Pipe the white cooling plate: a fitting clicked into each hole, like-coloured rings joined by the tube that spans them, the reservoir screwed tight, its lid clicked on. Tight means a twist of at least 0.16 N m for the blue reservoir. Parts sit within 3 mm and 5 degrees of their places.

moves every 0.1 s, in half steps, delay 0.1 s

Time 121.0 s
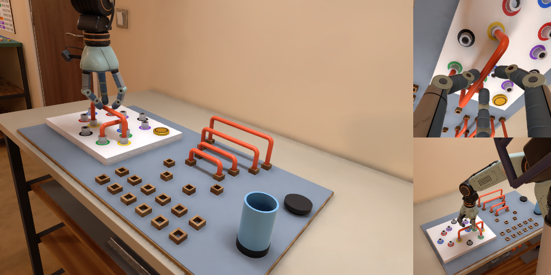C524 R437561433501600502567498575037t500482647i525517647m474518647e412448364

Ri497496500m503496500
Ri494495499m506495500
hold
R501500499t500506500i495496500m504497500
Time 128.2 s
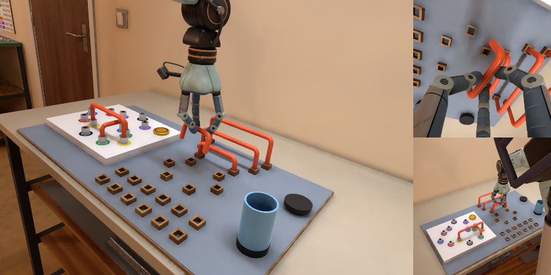C524 R495560406501600500582499558024t500492644i521516647m479516647e434455359

R432470551501538501500
R432476551501536501500
R429478554500536503500
R429478554500538503500
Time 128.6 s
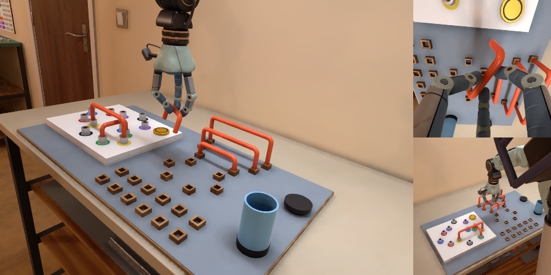C524 R479554417500600500595500533024t500492644i521516647m479516647e426452361

R429478554500538500500
R427482552500536500500
R427484555501536501500
R427486555501538501500
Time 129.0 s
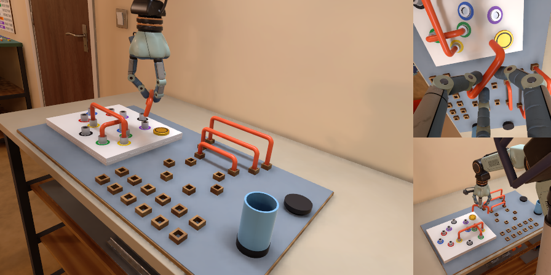C524 R463550430501600499600499505024t500492644i521516647m479516647e420451363

R429488554501538501500
R429490554501538501500
R427490555501538501500
R426494554501538501500
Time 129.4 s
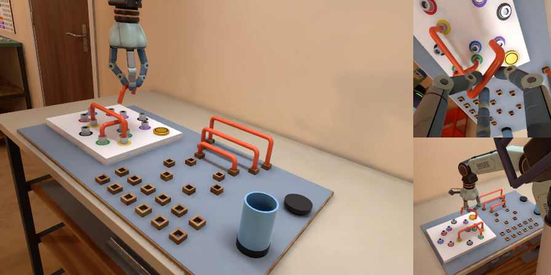C524 R447548441501600499597499476024t500492644i521516647m479516647e415451368

R426498554501536501500
R427502555501538501500
R427506555501538501500
R430518552501536501500
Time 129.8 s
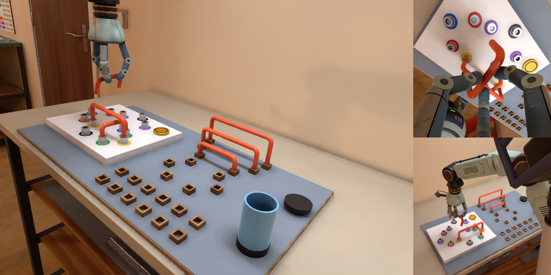C524 R431548453500600500586500449024t500492644i521516647m479516647e410454374

R439534546500534500500
R461554529500526500500
R485566513501514501500
R499556501
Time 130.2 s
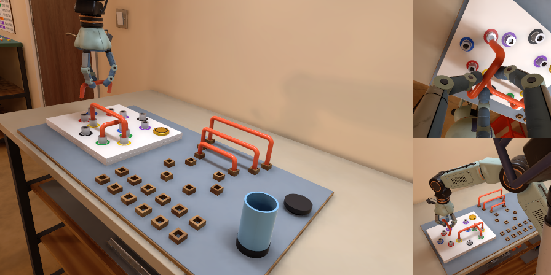C524 R422559460500600499575499434024t500492644i521516647m479516647e408460382

R501538499
R499518499
R500506500
hold
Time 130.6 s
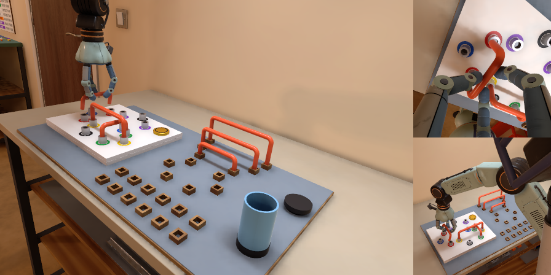C524 R422564460500600500575500434024t500492644i521516647m479516647e408462384

hold
R499502501494500494500
R496504504490500487500
R494506506488500486500
R496504504486500486500
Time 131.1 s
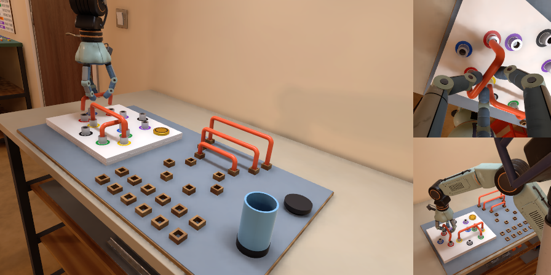C524 R422564460506600495575492434024t500492644i521516647m479516647e407464387

R497504503486500486500
R496506504486500486500
R496506504486502486500
R496506504487500488500
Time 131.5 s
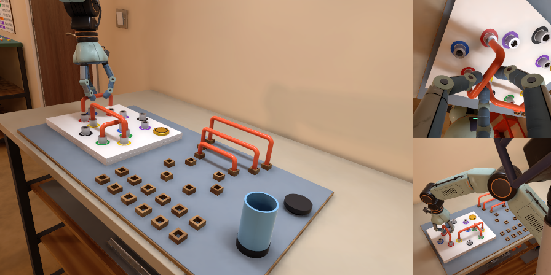C524 R421565461516597484573478435024t500492644i521516647m479516647e404470392

R497508503493500493500
R499512501
R500514500
R500516500
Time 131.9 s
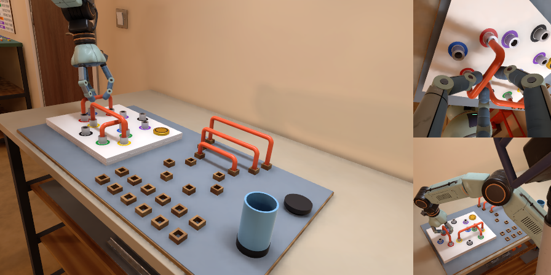C524 R421568461520596479572472436024t500492644i521516647m479516647e403472395

R500514500
R500514500
R499510499
hold
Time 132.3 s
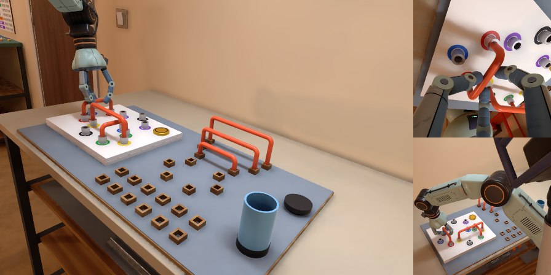C524 R421571461520596479572471436024t500492644i521516647m479516648e403474395

R500500500
hold
Rt500499502i500497500m500497500
R503500497t500500501i500499500m500499500
R506498494t500499500i501501500m499501500
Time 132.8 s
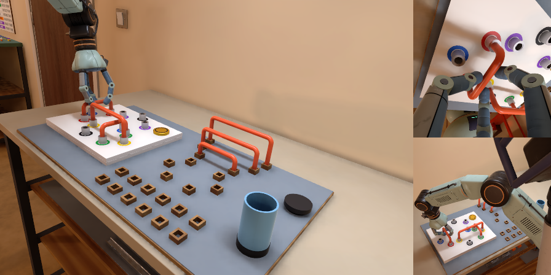C524 R421571461520596480572472436025t500491645i521516647m479516648e403473395

R504488496t500498499i503502500m497502500
R501478499t500496499i505503500m495503500
R501480499507500507500t500486500i506501499m495501499
R504488496514500514500t500487501i502498499m498498499
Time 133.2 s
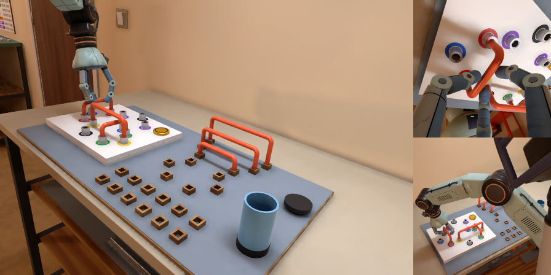C524 R422568460519596480572473436032t500488645i524518647m476518648e404471393

R506490494517500517500i498495499m503495499
R506490494519500518500t500496501i495495500
R504490496519500518500t500498501
R504492496517500517500m502498500
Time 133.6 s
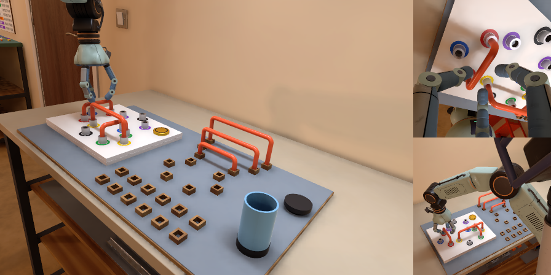C524 R422566460507600493574491434036t500476646i523514647m477514647e407463386

R504494499510500510500i499499500
hold
hold
hold
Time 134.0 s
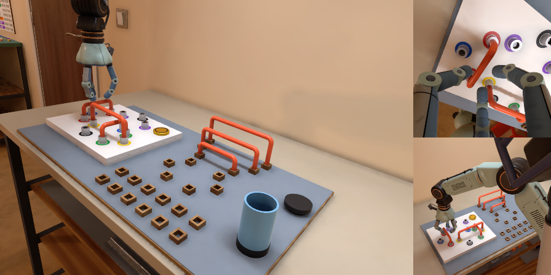C524 R423565460501600500575499433034t500475647i522513647m479513647e409462384

Rt500506500i495497500m505497500
Rt500512500i489494500m510494500
Rt500512500i489494500m511494500
R499502499t500502499i498499499m502498499
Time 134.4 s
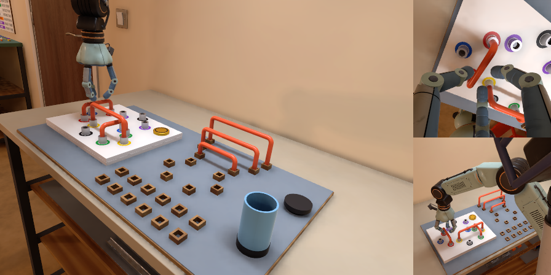C524 R423565460501600500575499433020t500483647i516509647m484510647e409462384

R499504499t500505498i493496497m507495497
R500506500t500502499i497498499m503498499
R500512500t500507498i492495497m508496497
R500518500t500508497i490494495m510494495
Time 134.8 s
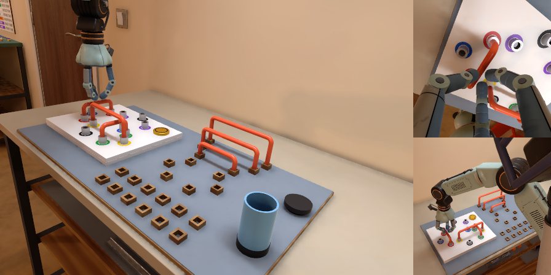C524 R423566460501600500575499433007t500488645i510506645m490505645e409462384

R501522499t500509496i489494493m511494493
R501522499t500497501i502501501m498501501
R500524500t500501500i498499499m502499499
R500526500499500501500
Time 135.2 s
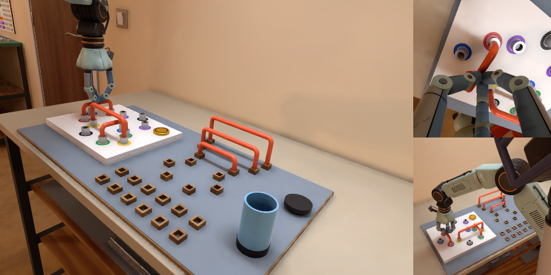C524 R423568460501600500575500433000t500491644i506504643m494504643e409463385

hold
Rm502498500
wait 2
R500510500497498500500t500499500i499499500m501499500
R507494498497494500500t500494501i505503502m495502502
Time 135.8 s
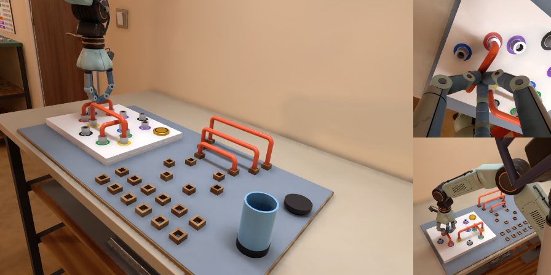C524 R423568459500600501575500434000t500491644i506504643m494504643e409463385

R528478488500482500500t500488502i512507503m488506503
R553464476500470500500t500487502i514508503m487508503
R569468469499464499500
R577478469499462499500
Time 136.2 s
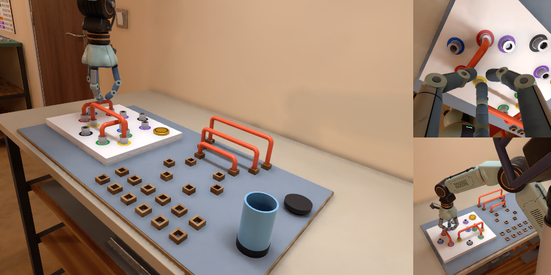C524 R433562455500600500587500450027t500478646i519511646m482511646e412460380

R580484466500462500500i502501500
R580488466500464500500
R580490466499464499500m499500500
R580492466499462499500
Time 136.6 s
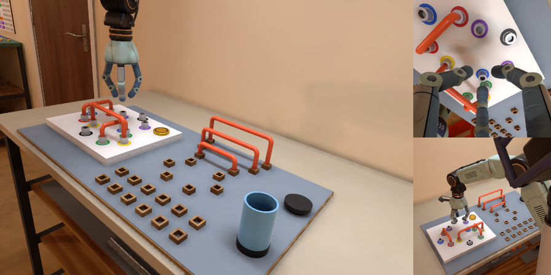C524 R448560449500600500596500473031t500476647i521512646m480512647e419459376

R580494466500462500500
R580496466500462500500
R583498466499462499500
R580500466499464499500
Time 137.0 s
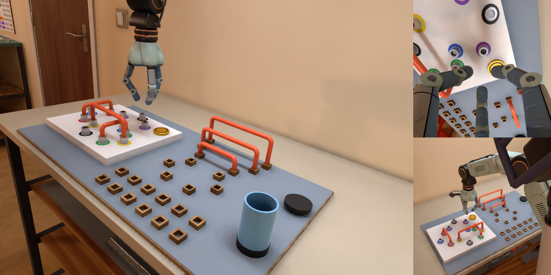C524 R466558441499600500600501502031t500476647i521512646m479512647e426460373

R580500466500464497500
R580502466500462497500
R583502466499462499500
R580504466499462499500
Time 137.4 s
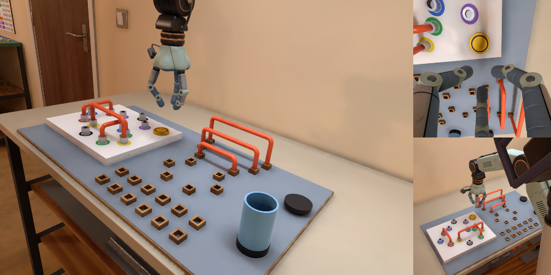C524 R484558434500600500596500529032t500476647i521512646m479512647e434463371

R580508466500462500500
R580508466500462500500
R579512467499464499500
R576514467499464499500
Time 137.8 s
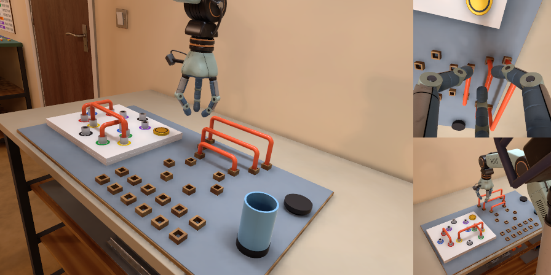C524 R504560426500600500581500558032t500476647i521512646m479512647e443470370

R566518472499468499500
R553522476501474499500
R532522487501482499500
R514520494499490499500
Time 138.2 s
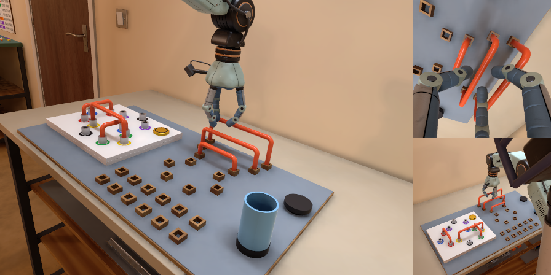C524 R515564421500600500569500573032t500476647i521512646m479512647e450476369

R504510499499496499500
R500504500
R500500500
hold
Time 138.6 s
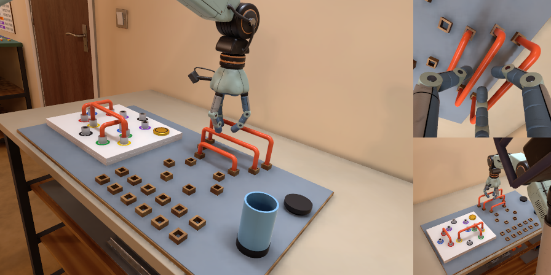C524 R516566421500600500566500575032t500476647i521512646m479512647e450477370

R499502501
R496514501
R496524501
R497524500
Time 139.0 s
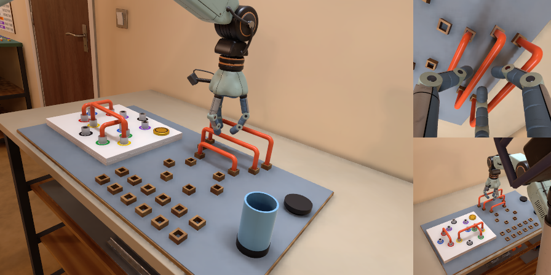C524 R516570421500600500566500575032t500476647i521512646m479512647e451478370

R499520499
R497510497
R496504496
hold
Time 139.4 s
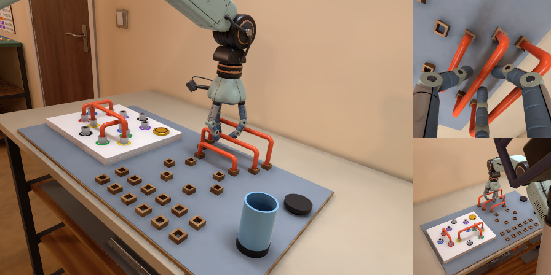C524 R515572420500600500566500575032t500476647i521512646m479512647e451478370

R499500499
hold
hold
Rt500504501
hold
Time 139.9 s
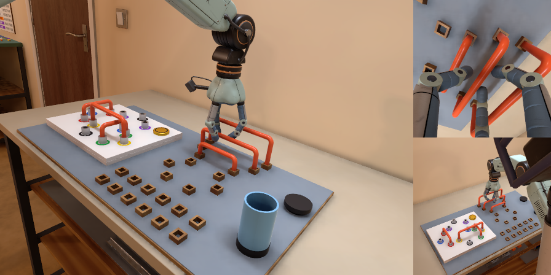C524 R515572420500600500566500575031t500477647i521512646m479512647e450477370

hold
Rt500504501
Rt500504501
Rt500505500
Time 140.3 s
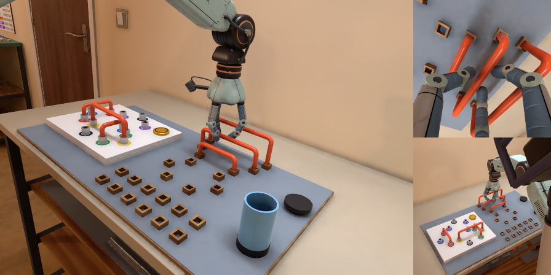C524 R515572420500600500566500575028t500482648i521512646m479512647e450478370

Rt500507499
Rt500507498
Rt500506498
Rt500508497
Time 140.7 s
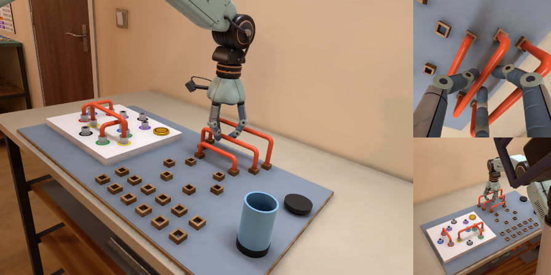C524 R515572420500600500566500575025t500488648i521513647m479513647e450478370

Rt500509497
Rt500509496
R500496500t500508496
R500482500
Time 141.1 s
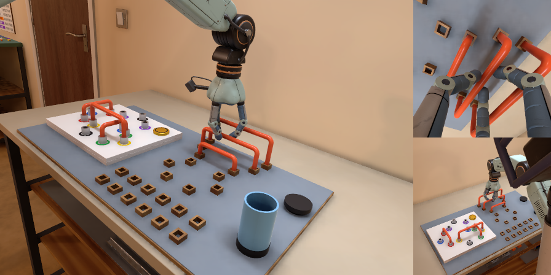C524 R515571420500600500566500575024t500491647i521515647m479515647e450477370

R497464500t500506497
R482446507
R463434515
R440442525
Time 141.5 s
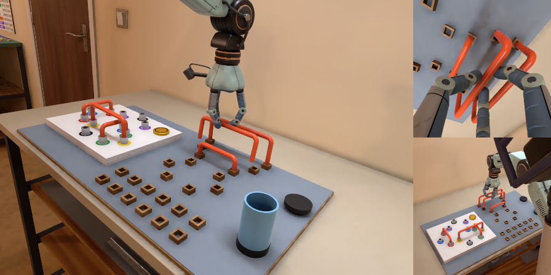C524 R511561422501600500566500575024t500491646i521515647m479515647e446472369

R420456534
R412466537
R410472538
R410476538
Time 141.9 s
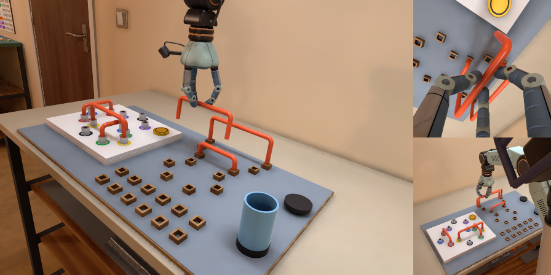C524 R492552429501600500566499575024t500491646i521515647m479515647e435462369

R407480538
R407482538
R407484538
R407486538
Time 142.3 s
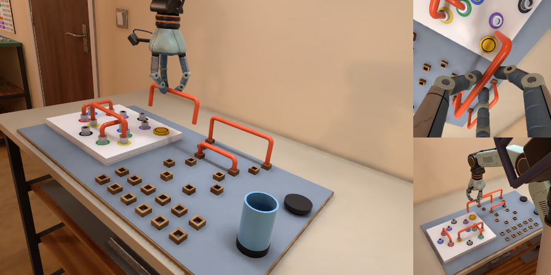C524 R471548438501600500567500575024t500491646i521515647m479515647e425457370

R407488538501500501500
R406492540
R405496541
R405500541
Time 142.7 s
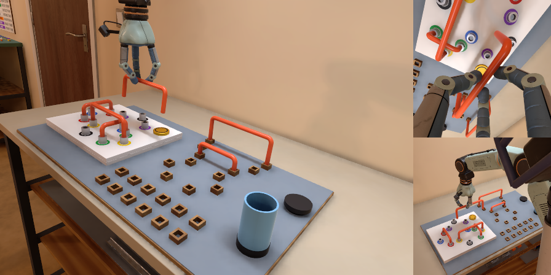C524 R448546448501600500567499575024t500491646i521515647m479515647e417454371

R407504538500500503500
R409514537
R414524537
R438538527
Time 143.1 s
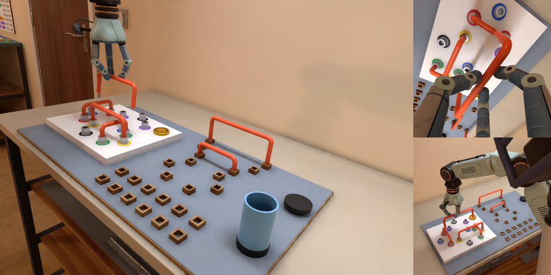C524 R430549455501600500567500575024t500491646i521515647m479515647e410456376

R463550515
R485546507
R497530503
R500514500
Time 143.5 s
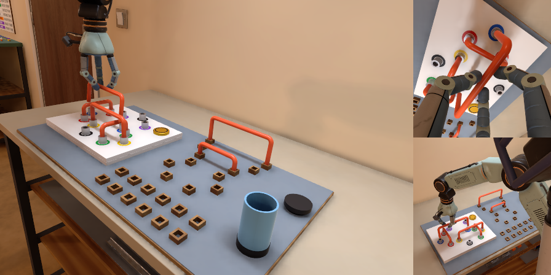C524 R426558457500600500567500575024t500491646i521515647m479515647e409458380

hold
hold
R500504497506500494500
R499510496510500490500
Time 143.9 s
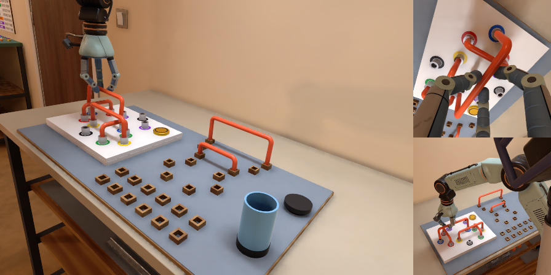C524 R426559457502600501567498575024t500491646i521515647m479515647e409458379

R497510497511500488500
R497508497510500490500
R499508499507500493500
R500512500
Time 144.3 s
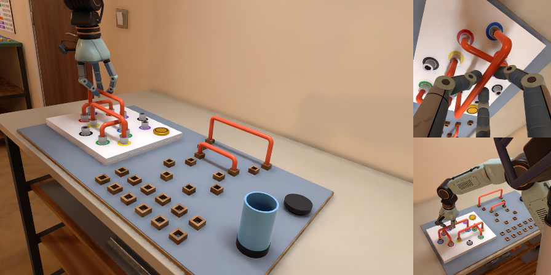C524 R425561456509599508566488574024t500491646i521515647m479515647e407455377

R500514500
R500516500
R500516500
R500514500
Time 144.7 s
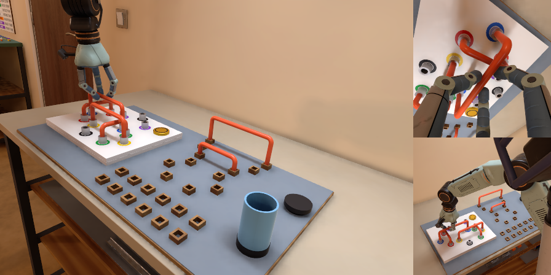C524 R425565456509599509566488574024t500491646i521515647m479515647e407456378

hold
hold
hold
R503500503t500499500i500498500m500498500
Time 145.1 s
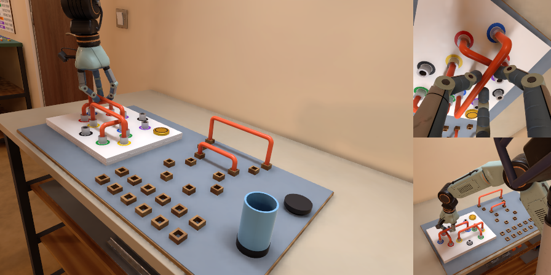C524 R425566456509599509566488574024t500491646i521515647m479515647e408457378

R506498506t500501500i499500500m500500501
R504488504t500498500i502501500m498501500
R503478500499500501500t500497500i504503500m496503500
R513474493490500510500t500487499i508503500m493503499
